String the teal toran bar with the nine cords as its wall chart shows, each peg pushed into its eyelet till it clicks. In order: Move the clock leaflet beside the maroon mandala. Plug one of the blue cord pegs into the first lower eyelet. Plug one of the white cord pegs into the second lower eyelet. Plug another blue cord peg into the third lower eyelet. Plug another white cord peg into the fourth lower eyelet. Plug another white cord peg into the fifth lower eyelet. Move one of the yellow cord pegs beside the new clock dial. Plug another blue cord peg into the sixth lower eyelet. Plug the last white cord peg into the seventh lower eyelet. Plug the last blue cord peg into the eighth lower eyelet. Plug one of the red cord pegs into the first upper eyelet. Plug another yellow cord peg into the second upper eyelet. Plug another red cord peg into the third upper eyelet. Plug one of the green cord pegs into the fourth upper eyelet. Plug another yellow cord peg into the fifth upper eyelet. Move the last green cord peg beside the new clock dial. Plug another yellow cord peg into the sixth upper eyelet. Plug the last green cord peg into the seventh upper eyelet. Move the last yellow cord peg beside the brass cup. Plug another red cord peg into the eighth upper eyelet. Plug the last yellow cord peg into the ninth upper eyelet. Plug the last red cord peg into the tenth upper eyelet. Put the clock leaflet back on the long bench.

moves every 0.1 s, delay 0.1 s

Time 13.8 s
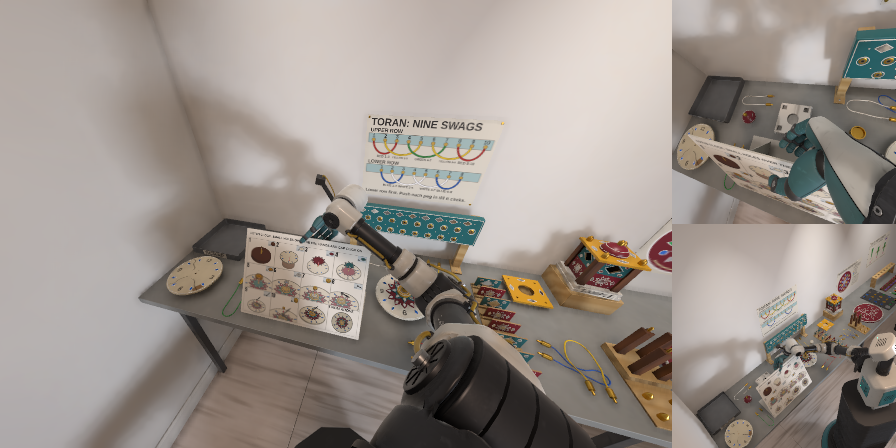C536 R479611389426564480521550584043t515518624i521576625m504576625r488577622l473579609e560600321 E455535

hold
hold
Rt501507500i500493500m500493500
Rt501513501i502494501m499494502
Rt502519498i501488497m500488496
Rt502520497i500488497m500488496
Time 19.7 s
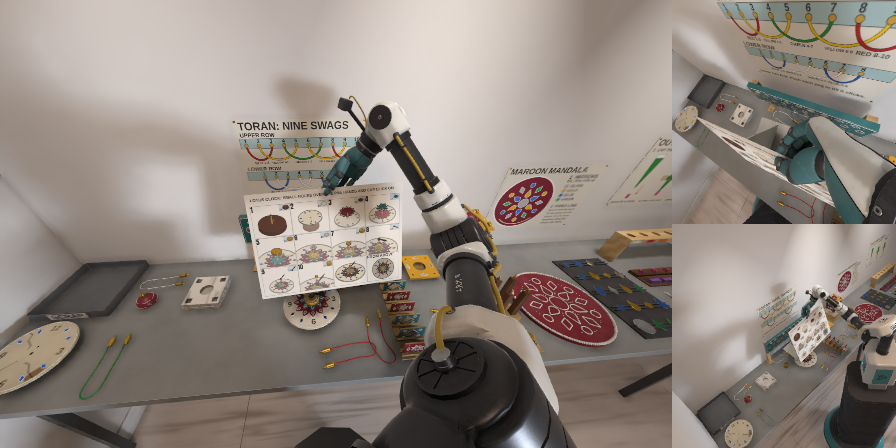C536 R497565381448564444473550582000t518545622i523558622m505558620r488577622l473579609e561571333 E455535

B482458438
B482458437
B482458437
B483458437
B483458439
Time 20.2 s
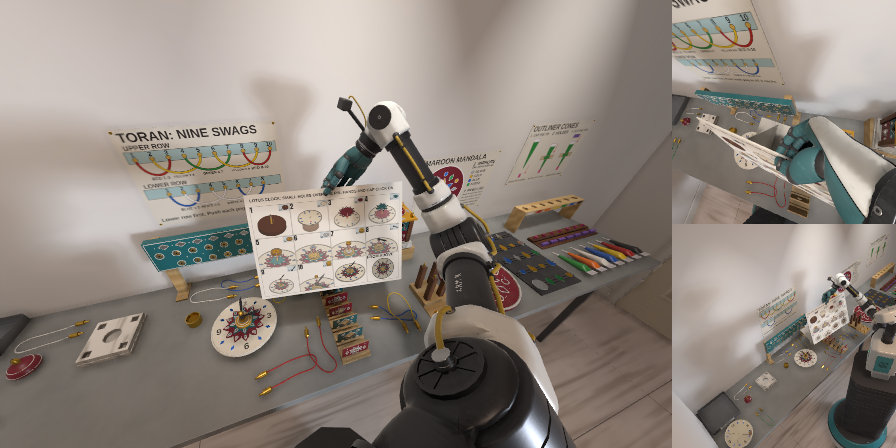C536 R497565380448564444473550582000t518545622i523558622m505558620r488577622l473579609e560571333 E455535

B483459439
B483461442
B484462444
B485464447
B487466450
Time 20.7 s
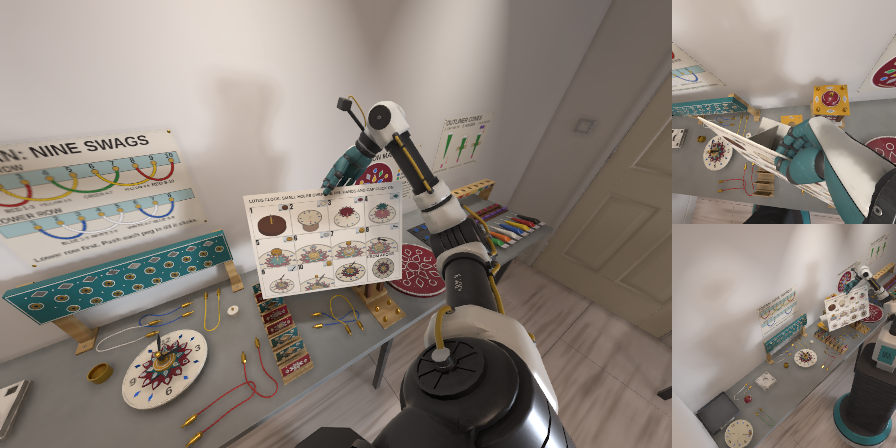C536 R497565380448564444473550582000t518545622i523558622m505558620r488577622l473579609e560571333 E455535

B488469454
B489472458
B490475463
B491477467
B493481473
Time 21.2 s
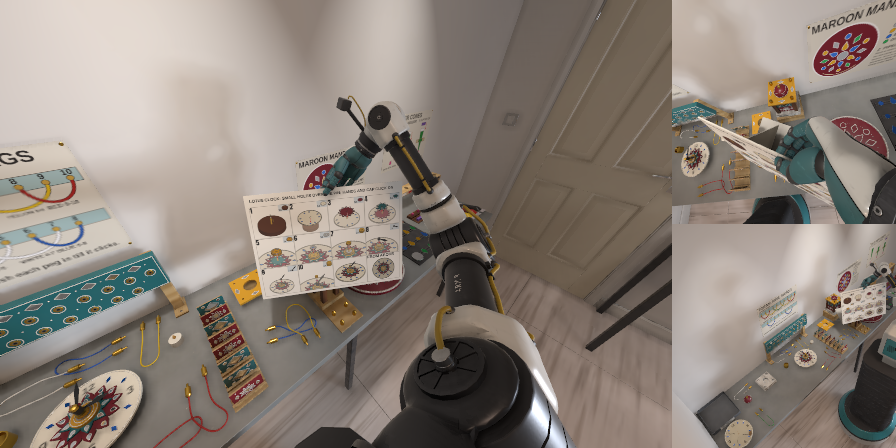C536 R497565380448564444473550582000t518545622i523558622m505558620r488577622l473579609e561571333 E455535

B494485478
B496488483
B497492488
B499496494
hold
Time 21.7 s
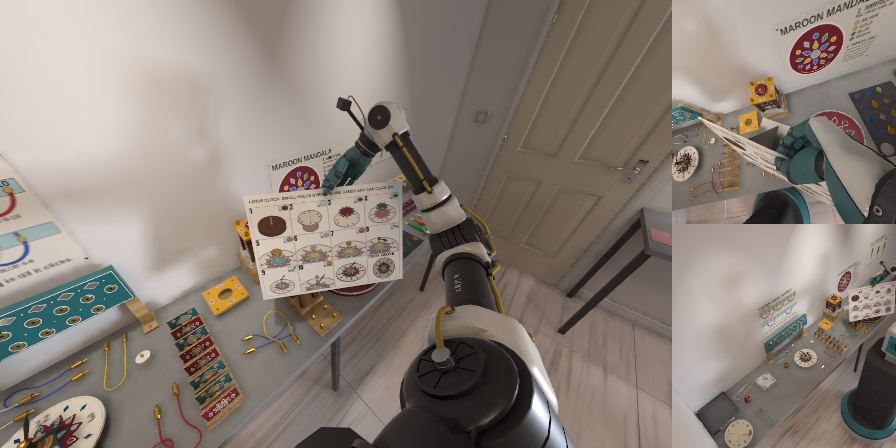C536 R497565380448564444473550582000t518545622i523558622m505558620r488577622l473579609e563571333 E455535

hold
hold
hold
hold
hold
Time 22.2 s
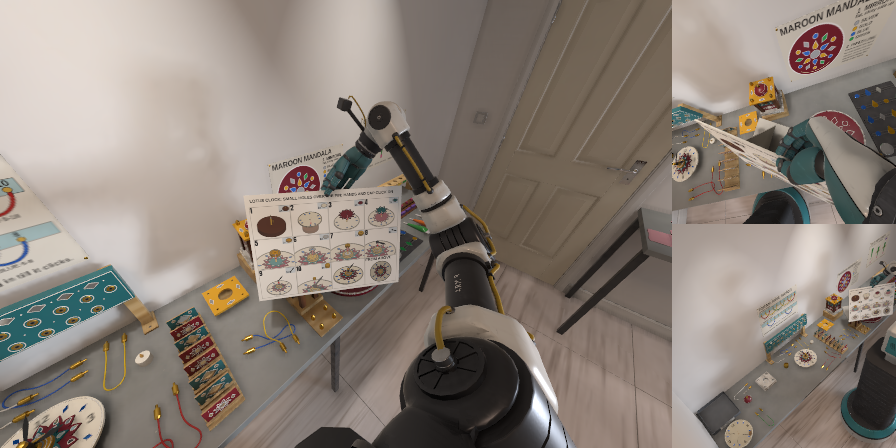C536 R497565381448565444473550582000t515545622i523557621m505558620r488577622l473579609e565571333 E455535

hold
hold
R505497506500505500500
R511496515499511499500
R520496525499517499500
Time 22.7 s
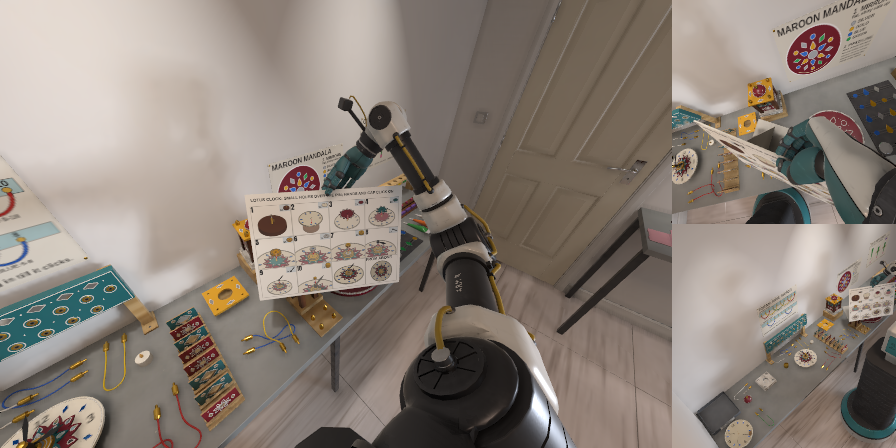C536 R498565382446565446476550583000t515545622i523557621m505558620r488577622l473579609e565571333 E455535

R524495530499521499500
R530494534499524500500
R534493535499526500500
R537493534500526500500
R538493532501526499500
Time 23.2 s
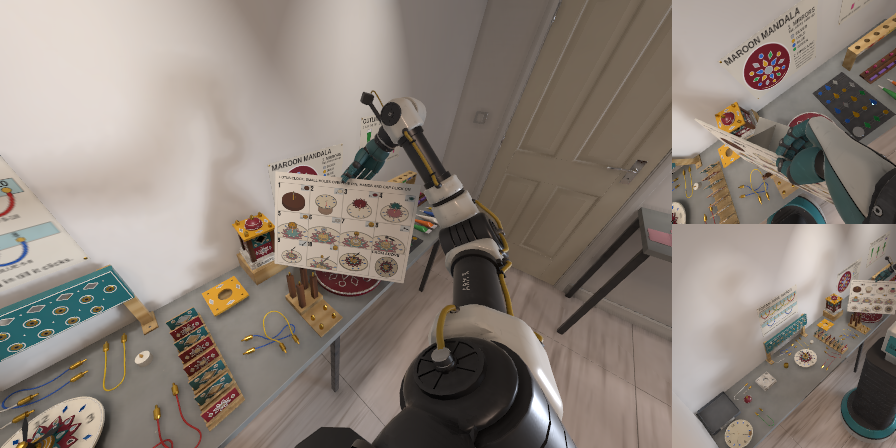C536 R511563399430564467507552585000t515545622i523557621m505558620r488577622l473579609e568568331 E455535

R539492530501524500500
R538492527501523500500
R534492522501520500500
R528494517501516500500
R519498512501512500500
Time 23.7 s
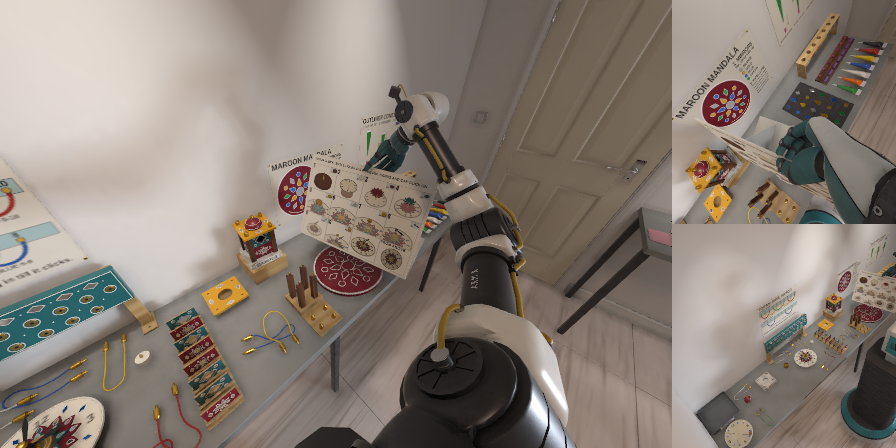C536 R528561413424564495538551577000t515545622i523557621m505558620r488577622l473579609e572564330 E455535

R511503510501509500500
R502510509500507500500
R495517510500505500500
R487527511500504500500
R484534511500504500500
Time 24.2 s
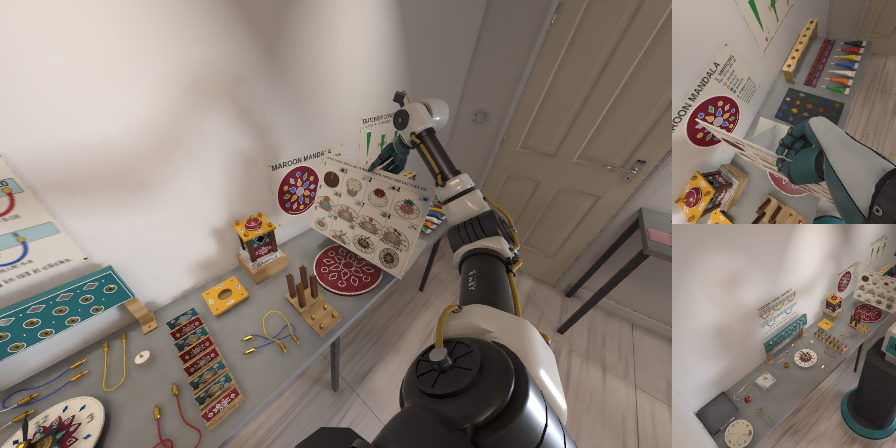C536 R531566420424564505547550572000t515545622i523557621m505558620r488577622l473579609e571565330 E455535

R481540511500504500500
R481543511500505500500
R481546509500504500500
R484546506501504500500
R490542503501503500500
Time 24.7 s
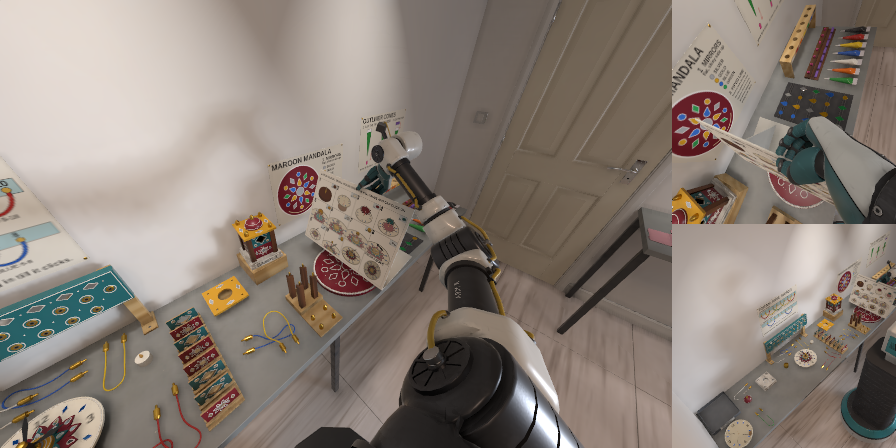C536 R523587426424564510552550569000t515545622i523557621m505558620r488577622l473579609e566576330 E455535

R497536501
R505527502500503500500
R512521503500505500500
R519517506500507500500
R525516507500509500500
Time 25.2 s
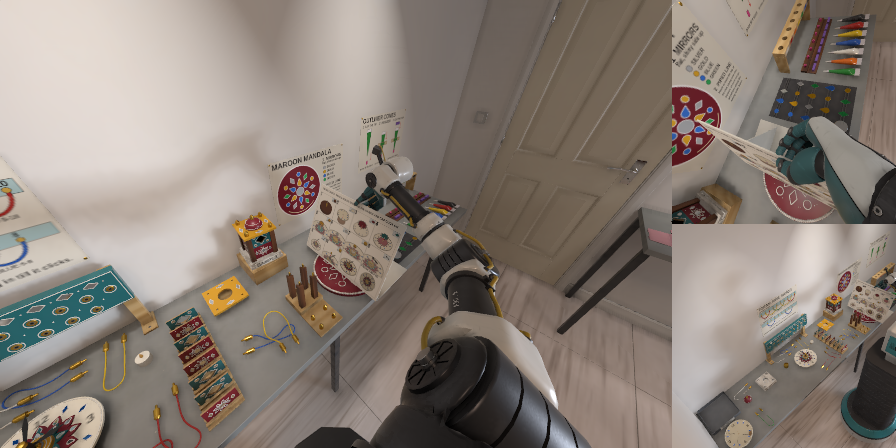C536 R524602429425564515556550566000t515545622i523557621m505557620r488577622l473579609e567582328 E455535

R524515507499509499500
R520510505500507499500
R511504502500504500500
hold
hold
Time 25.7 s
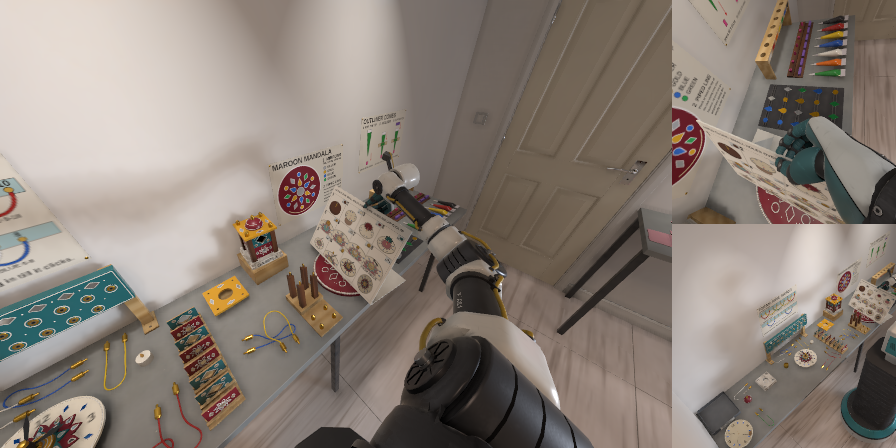C536 R533607433427564523563550560000t516545623i523558622m505556619r488577622l473579609e570582327 E455535

hold
R501504498
Rt500512495i499494498m500496498
Rt499500500i500500501m500500501
Rt500498500i500502500m500502500r500502500l500502500
Rt499497499i501505500m500505500r500505500l500504500
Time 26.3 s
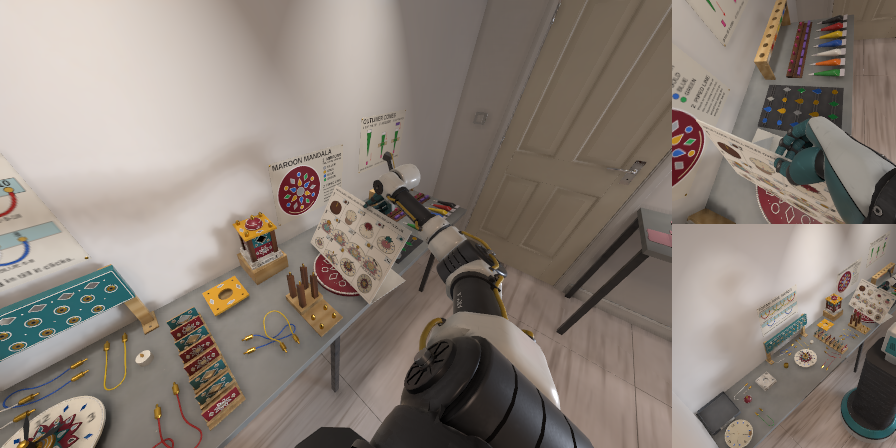C535 R533607433427564523563550560000t517542624i523557622m505556620r488577622l473579609e570582327 E455535

Rt499484500i501513502m500513502r500511500l500510500
Rt498480500i499514503m500513504r500507500l500508500
Rt498479500i498509502m500510504r500501500l500501500
Rt499491500i498503501m499505503r500494500l500497500
Rt500498501m499503502r500491500l499495500
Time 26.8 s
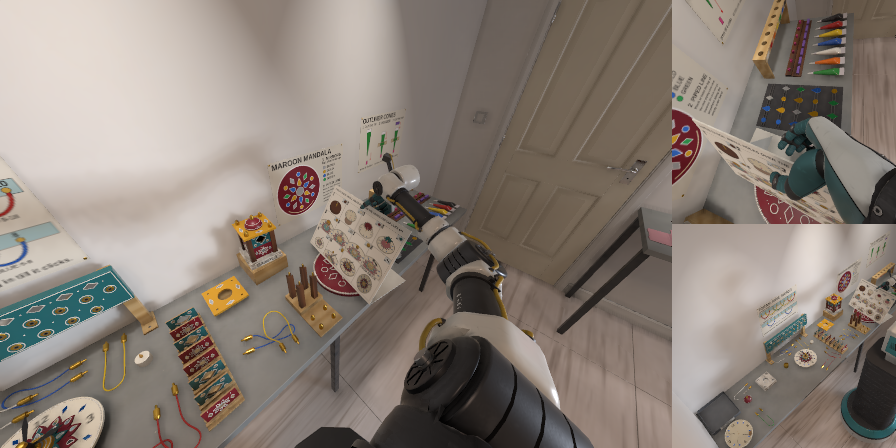C536 R533608432427564523563550560036t515520624i522572624m505570623r488584622l473587610e569582326 E455535

Rt500502501i499501501r500490500l500492499
R501498499l500493500
R503498500t500501500l500495500
R504495501500500499500m500501500l500497500
R505490502
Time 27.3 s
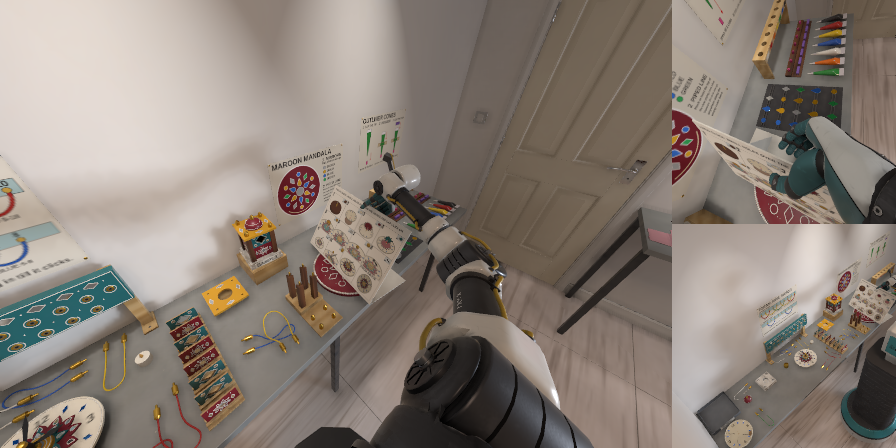C536 R534608433427564523563550560037t515521624i521573625m504572625r488574622l472578609e569582326 E455535

R505484503
R507480505
R508477506
R509477507
R507479506
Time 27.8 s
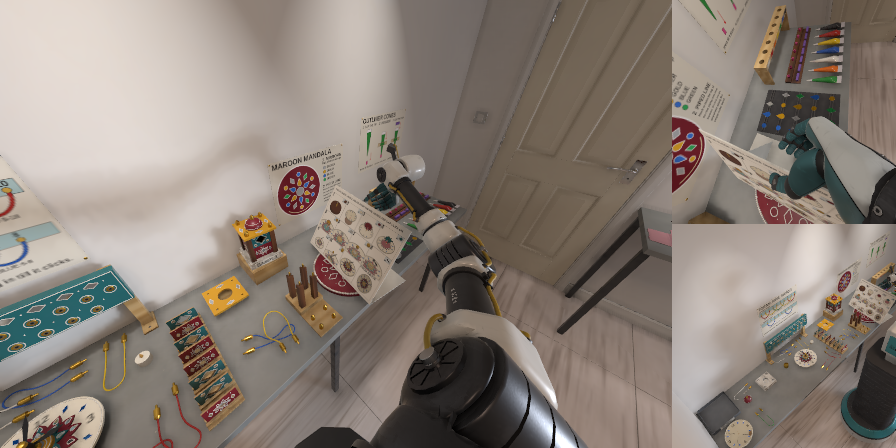C536 R537600436428565523563550560037t515521624i521573625m504573625r488573622l472576609e565580329 E455535

R506482505
R504486503
hold
hold
hold
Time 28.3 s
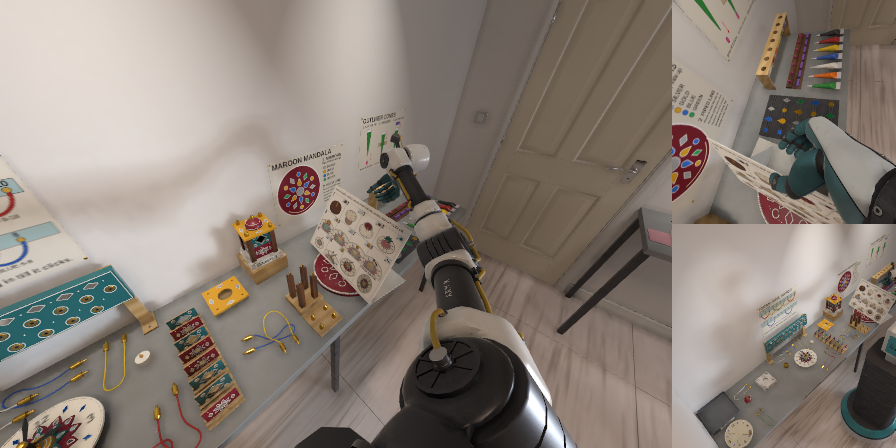C536 R540595438428565523563550560037t515521624i521573625m504573625r488573622l472576609e559578333 E455535

hold
hold
R500497497
hold
hold
R500498497
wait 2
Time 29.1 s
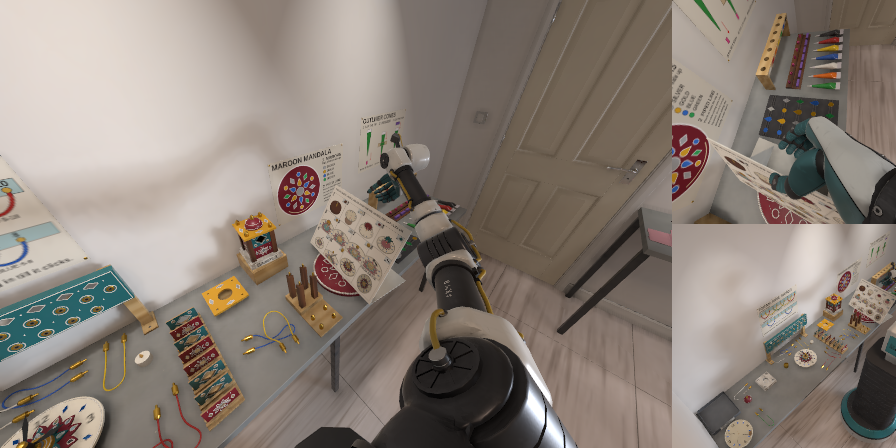C536 R540595438428565523563550560037t515521624i521573625m504573625r488573622l472576609e560578333 E455535

hold
Rt500496501i499505501m500496498r500499499
Rt500487502i498516502m501483488r500487493l501494499
Rt500477501i496526500m502471468r501470475l504476490
Rt501475499i495525498m502476458r502469456l507463469
Rt500479496i496517496m502488464r501482458l505472458
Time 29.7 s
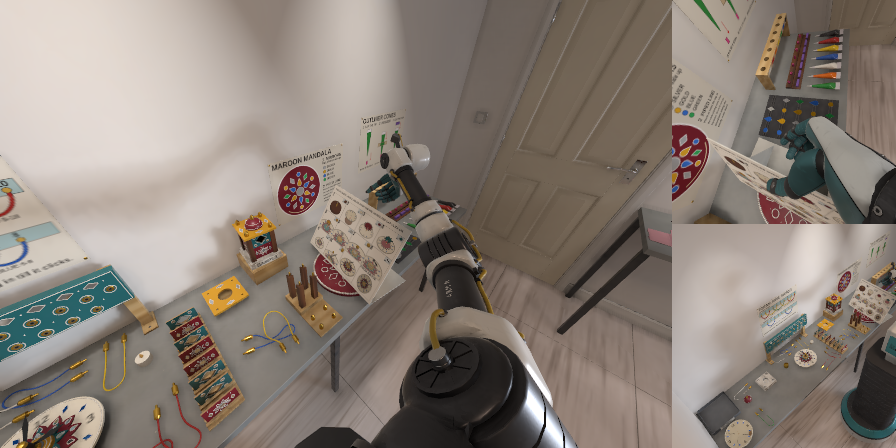C536 R540595438428565523563549560049t515508626i519589628m505555611r488558613l474567607e560578333 E455535

Rm501497484r501496471l503487464
Rm500499494r501500491l500499480
Rt500499500m500501497r500500498
Rm500501497r500500498l500501497
Rr500501497
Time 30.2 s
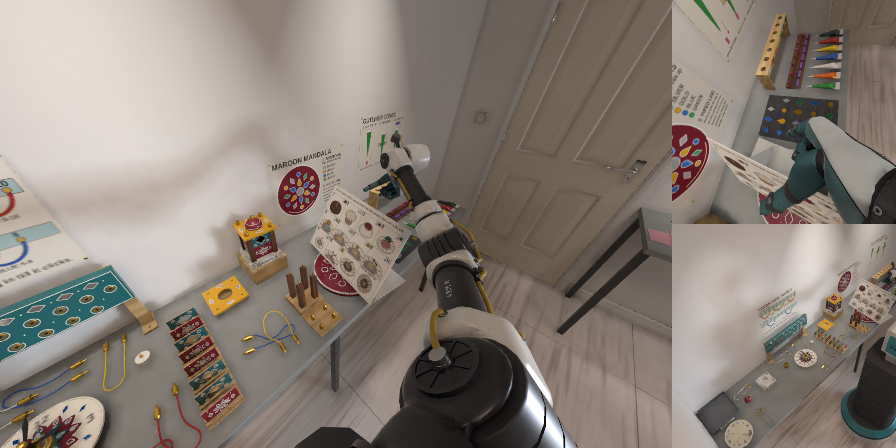C536 R540595438428565523563549560070t515488623i515603624m506543576r490540570l479538561e560578333 E455535

Rr500500498
R498497497t500505501i500495501r500500498
R491493491502496496500t500511501i500488501
R481488484503490491500t500514501i500488501
R470484476505484486500t500512498i500493499
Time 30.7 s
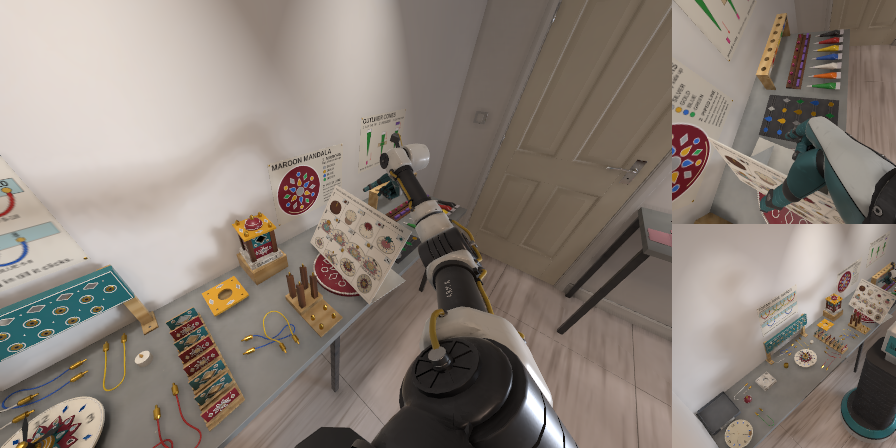C536 R539594437428566522563548561062t515493624i515597626m506544575r490540566l479539560e560578332 E455535

R462485471505481484500t500510492i500492490
R459495468505479485500t500512484i500490485
R460507469504480487500t501510485i501490484
R463519471502481490500t501511489i501491490
R465526472501483491500t501512496i501490496
